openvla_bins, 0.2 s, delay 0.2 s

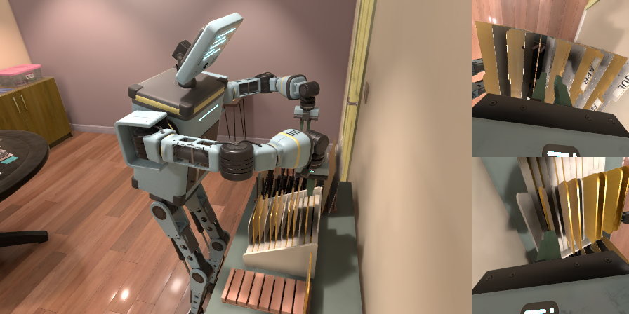R 274 129 1131, 5 87 49, -96 -9 25, 0. L 333 -124 1483, 1 86 50, 96 13 -25, 17. Base. Camera 1686, -5 -87 -49

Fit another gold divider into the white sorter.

128 132 129 128 128 128 0 128 128 128 128 128 128 39 128 128 128
